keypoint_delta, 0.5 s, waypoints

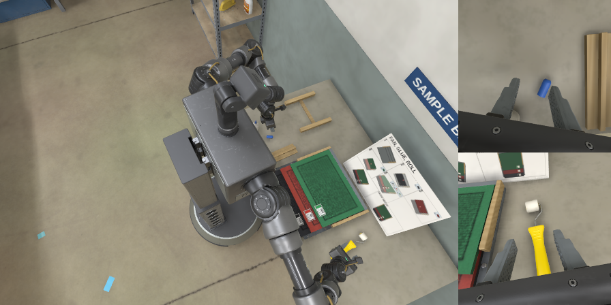R 514 1297 40, 64 66 40, 54 -2 -84, 54. L 203 1316 699, 26 96 0, 12 -3 -99, 44. Base. Camera 2161, -3 92 38, 100 3 0

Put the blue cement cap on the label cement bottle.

R499453502477524486478524487 L496526470473505498495501498 B500500500
